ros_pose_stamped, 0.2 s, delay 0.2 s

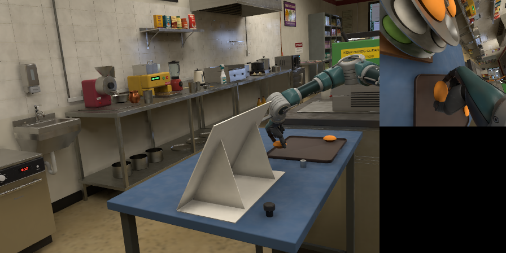R 553 -334 53, -24 -28 -93, 76 -65 0, 32, tips 15 14 124, 15 79 125, 7 43 69, -10 41 61, -21 40 55. Base. Camera 63 1018 440, 56 -80 -20, -83 -55 -9
pose: {position: {x: 0.5534, y: -0.3342, z: 0.0525}, orientation: {x: 0.891, y: 0.413, z: -0.173, w: 0.079}}
gripper: {position: 0.0322}
thumb: {thumb_x: 0.0149, thumb_y: 0.0143, thumb_z: 0.1240}
index: {index_x: 0.0148, index_y: 0.0795, index_z: 0.1252}
middle: {middle_x: 0.0066, middle_y: 0.0435, middle_z: 0.0685}
ring: {ring_x: -0.0099, ring_y: 0.0409, ring_z: 0.0613}
little: {little_x: -0.0215, little_y: 0.0397, little_z: 0.0553}
base: {forward: 0.0000, left: 0.0000, turn_left: 0.000}

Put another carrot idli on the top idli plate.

pose: {position: {x: 0.5541, y: -0.3339, z: 0.0591}, orientation: {x: 0.891, y: 0.413, z: -0.174, w: 0.079}}
gripper: {position: 0.0173}
thumb: {thumb_x: 0.0149, thumb_y: 0.0190, thumb_z: 0.1235}
index: {index_x: 0.0151, index_y: 0.0751, index_z: 0.1248}
middle: {middle_x: 0.0066, middle_y: 0.0435, middle_z: 0.0688}
ring: {ring_x: -0.0101, ring_y: 0.0410, ring_z: 0.0612}
little: {little_x: -0.0213, little_y: 0.0396, little_z: 0.0555}
